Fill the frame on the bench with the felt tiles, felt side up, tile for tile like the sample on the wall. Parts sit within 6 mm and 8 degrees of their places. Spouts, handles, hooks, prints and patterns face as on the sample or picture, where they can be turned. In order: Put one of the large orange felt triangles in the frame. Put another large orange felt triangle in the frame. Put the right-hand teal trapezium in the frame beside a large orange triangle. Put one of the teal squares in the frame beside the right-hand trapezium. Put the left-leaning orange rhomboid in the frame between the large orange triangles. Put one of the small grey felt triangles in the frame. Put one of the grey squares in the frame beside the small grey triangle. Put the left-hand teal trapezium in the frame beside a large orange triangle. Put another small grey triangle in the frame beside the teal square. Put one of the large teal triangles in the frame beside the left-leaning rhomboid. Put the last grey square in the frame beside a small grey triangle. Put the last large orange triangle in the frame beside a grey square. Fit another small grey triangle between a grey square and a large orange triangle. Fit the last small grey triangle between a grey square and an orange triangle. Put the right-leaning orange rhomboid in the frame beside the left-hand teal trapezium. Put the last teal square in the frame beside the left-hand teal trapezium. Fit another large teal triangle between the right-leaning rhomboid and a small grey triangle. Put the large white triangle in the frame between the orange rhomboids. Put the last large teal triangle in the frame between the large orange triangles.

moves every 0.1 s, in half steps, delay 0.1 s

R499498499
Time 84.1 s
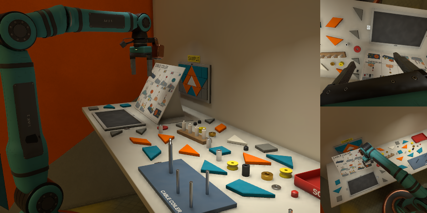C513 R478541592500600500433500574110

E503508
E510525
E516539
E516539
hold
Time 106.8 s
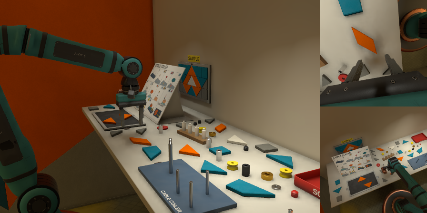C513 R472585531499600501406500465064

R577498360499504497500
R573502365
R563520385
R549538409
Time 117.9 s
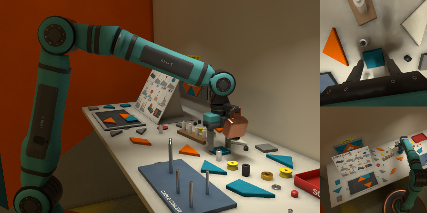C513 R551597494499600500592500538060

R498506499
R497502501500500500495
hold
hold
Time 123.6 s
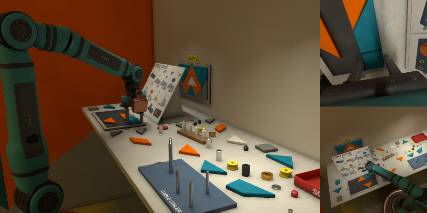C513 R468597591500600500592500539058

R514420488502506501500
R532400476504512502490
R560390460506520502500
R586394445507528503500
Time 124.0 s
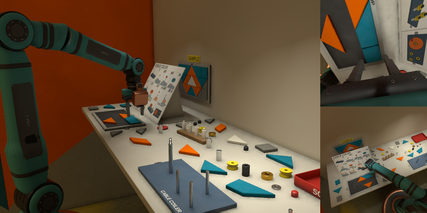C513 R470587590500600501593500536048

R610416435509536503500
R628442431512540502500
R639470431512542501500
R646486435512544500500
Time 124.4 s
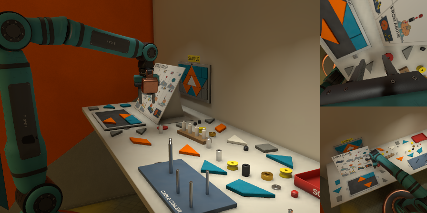C513 R487572580498600506598500518048

R650498443512544499500
R653500450512544499500
R655500456512544498500
R658500464512544497500
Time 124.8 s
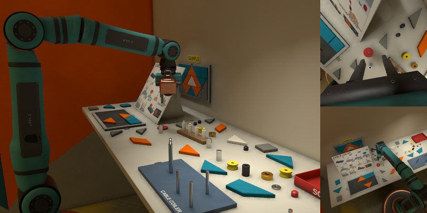C513 R512570570500599514600501492048

R660506471511544494500
R659518479511544494500
R654542486510542493500
R643568492511540494500
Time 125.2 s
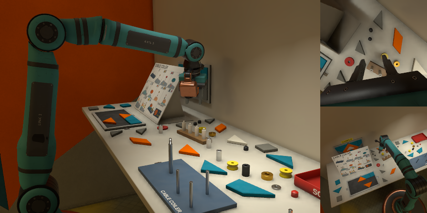C513 R539571564506598520594501467048

R621594499508534494500
R597604502506528495500
R559594504504518495500
R529570501
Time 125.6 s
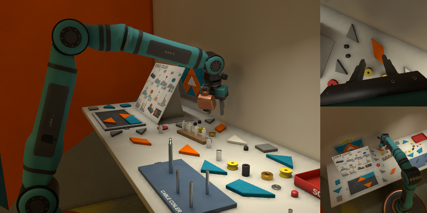C513 R562585563513596523585501448048

R507538500
R500516500
hold
hold
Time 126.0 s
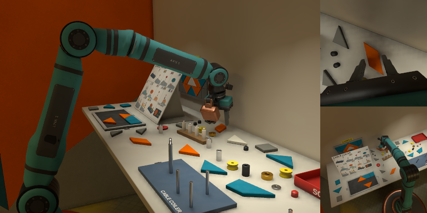C513 R566594563516596524583500445048

hold
hold
hold
R497496502
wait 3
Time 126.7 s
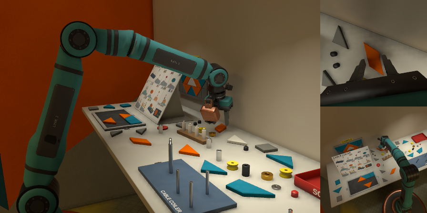C513 R566594564516596524583500445048

R496508501
R496518501500500500496
R496522501
R496518501500500500496
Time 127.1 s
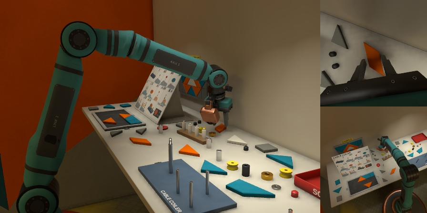C513 R566596564516596524583500445044

R497512499
R497506499500500500496
hold
R498500501500500500496
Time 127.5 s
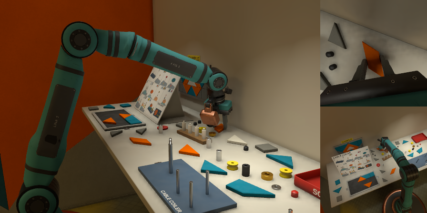C513 R565598564515596524583501445037

hold
R498500501500500500496
R498500501500500500505
R498498501
R500482500
R497460499499498498505
R484424494499490498500
R462400487500476500500
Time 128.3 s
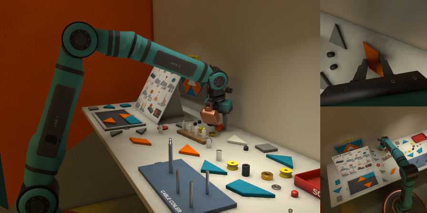C513 R566597564515596524583500445035

R430398476500454500505
R397414468500432500500
R372446463500416500500
R360474466500408500505
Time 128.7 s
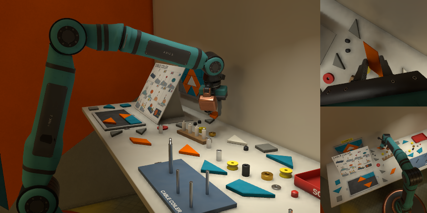C513 R556581560510596527594500465034

R356492471500406502500
R353498476500406502500
R351498484500406502505
R349500490500404500500
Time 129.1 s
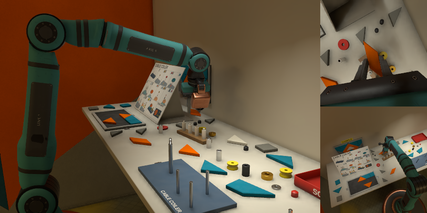C513 R529578555493596528597500526032

R351500501500404500500
R352500511500404500500
R355498524499404502505
R359498534499404501500
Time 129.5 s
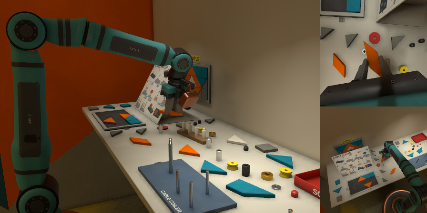C513 R507578555481596521572499569031

R365498548498406501500
R372498557500406500500
R378498568500406500500
R385500576500404502505
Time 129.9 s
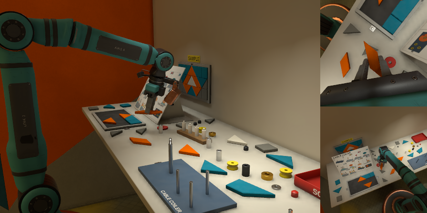C513 R484578562473596507524500597030

R394500585500404502500
R402500594500406502500
R409498603502406500500
R415500606502406501500
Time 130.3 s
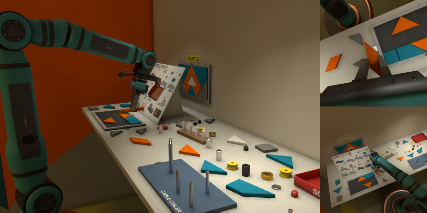C513 R465578575473596490467500595030

R423506611502406501500
R430520612500410500500
R445548599500422500500
R459576579500440500500
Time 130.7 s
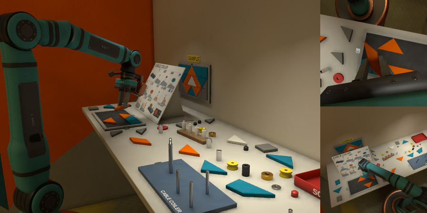C513 R452579594482596478422500563029

R476580548501462502500
R489568526
R495538509
hold
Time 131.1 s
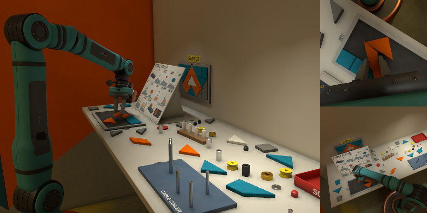C513 R447591604489596473408500539029

hold
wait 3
R501498497
R503500497
hold
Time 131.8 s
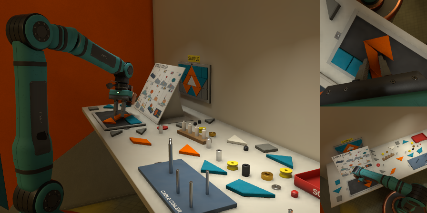C513 R446593605489596474408500538029

hold
hold
R499500498500496500500
R499504498500492500500
R499506498500492500500
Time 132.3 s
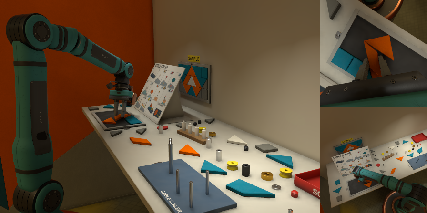C513 R447594605489596474407500537029

R499506498
hold
R499500498500500500512
hold
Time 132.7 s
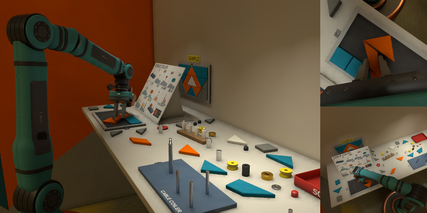C513 R447595605490596473406500535029

hold
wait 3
R499478498
R500458496502500499500
R507442485504498499500
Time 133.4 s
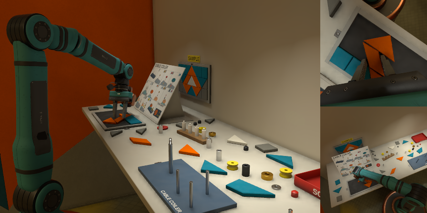C513 R447594605490596473406500535041

R519442470506498498507
R537460444509494497500
R551480418513492495500
R563494397517492494500
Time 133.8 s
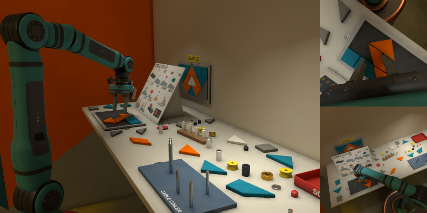C513 R449586601491597476406500533048

R570498388519492494500
R572498386519490494500
R573500385519490494500
R571500387519490492500
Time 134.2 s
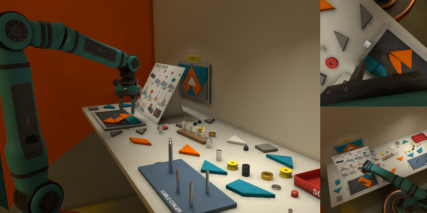C513 R462585580495599488404499528048

R569502389519490493500
R558518406515492494500
R544538427511494495500
R527550457507496496500
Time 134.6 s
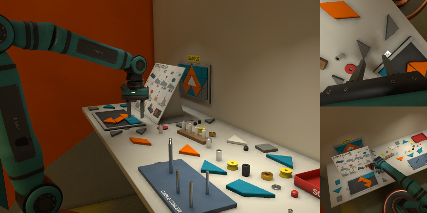C513 R473586564498600497403499523048

R514550478
R505532493
R500516498
hold
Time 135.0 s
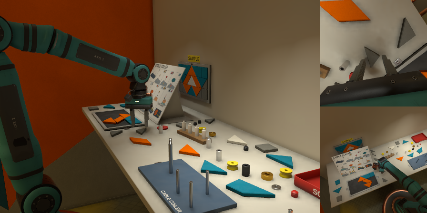C513 R476594559500600501402499521048

hold
hold
R498508498
R496518499500500500496
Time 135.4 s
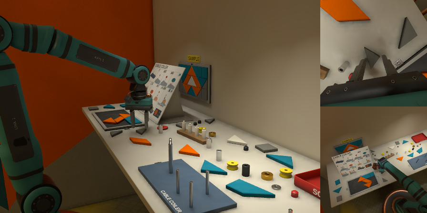C513 R476595559500600501402500521048

R496522499
R498520500500500500496
R498514500
R500508500500500500496
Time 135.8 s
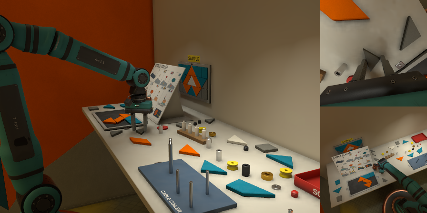C513 R476599559500600500402500521040

R498502498
R498502498500500500496
hold
R498502498500500500496
R498502498500500500505
R498498498
R498482498500500500505
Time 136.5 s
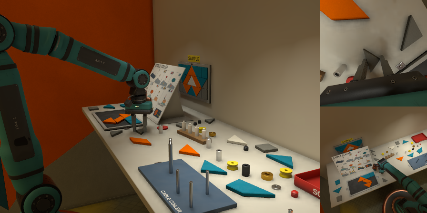C513 R476599559500600500402500521036

R496462501
R491434514500500500505
R479420535500502500500
R460432568500504500505
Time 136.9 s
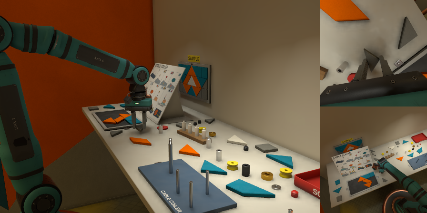C513 R476594559500600500402500521033

R442460599500506500500
R429484623500506502500
R423494635500508502505
R419498637500508502500
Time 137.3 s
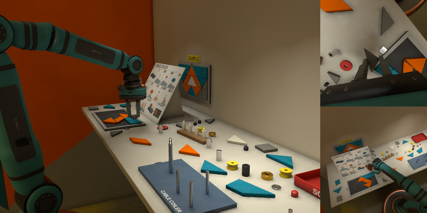C513 R467586574501600500403501524032

R418500639502508501500
R417500639502508501505
R419500639502508501500
R419498641502508501500
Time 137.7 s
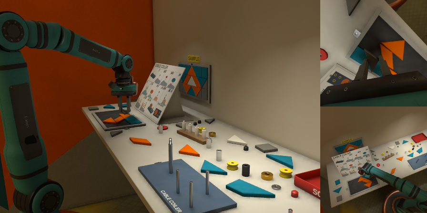C513 R454585598500600499404500528030

R418498641503508501500
R419500640503508501500
R418500639500508500505
R419500638500508500500
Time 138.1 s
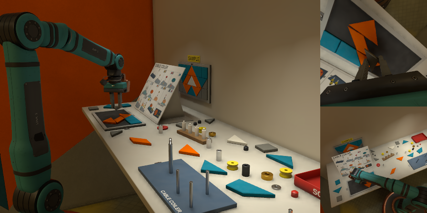C513 R440585622500600500406500533030

R421502635
R434514614503506501500
R448530588
R469542553503504501500
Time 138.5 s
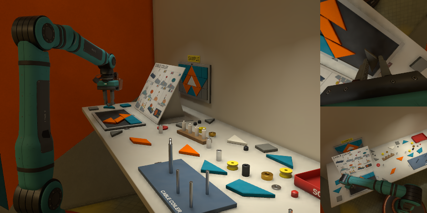C513 R427586645501600499407501536029

R484546526
R494532507
hold
hold
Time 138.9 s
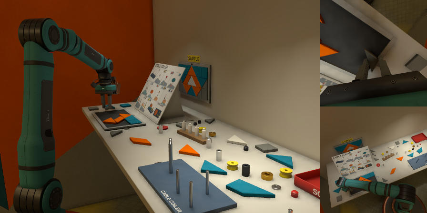C513 R423593652500600500408500538029

R501498497
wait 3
R503504497500504500500
R505510496500506500500
R505514496
